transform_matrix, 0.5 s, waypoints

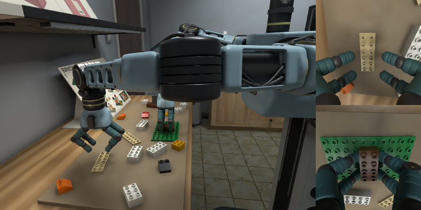R 396 9 836, 1 3 -100, -5 100 2, 24, tips 19 -19 129, 19 21 130, -19 21 130, -19 -19 129. L 557 232 854, 0 0 -100, -99 -17 0, 38, tips 19 27 111, 19 -27 112, -19 -27 112, -19 27 112. Base. Camera 285 691 1157, 19 -93 -32, -98 -19 -4
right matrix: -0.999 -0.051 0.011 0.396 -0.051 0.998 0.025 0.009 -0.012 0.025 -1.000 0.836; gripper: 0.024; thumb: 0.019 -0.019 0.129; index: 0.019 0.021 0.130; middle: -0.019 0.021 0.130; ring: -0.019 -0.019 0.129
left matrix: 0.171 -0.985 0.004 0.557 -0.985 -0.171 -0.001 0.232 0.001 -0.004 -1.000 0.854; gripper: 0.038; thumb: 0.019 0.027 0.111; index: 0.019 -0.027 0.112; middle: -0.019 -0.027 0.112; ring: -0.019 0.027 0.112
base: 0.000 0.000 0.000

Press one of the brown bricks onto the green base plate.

right matrix: -0.999 -0.051 0.013 0.398 -0.051 0.998 0.027 0.010 -0.014 0.026 -1.000 0.837; gripper: 0.009; thumb: 0.019 0.019 0.104; index: 0.019 -0.031 0.082; middle: -0.019 -0.031 0.082; ring: -0.019 0.031 0.083
left matrix: 0.171 -0.985 0.002 0.560 -0.985 -0.171 -0.002 0.233 0.002 -0.001 -1.000 0.853; ring: -0.019 0.027 0.111
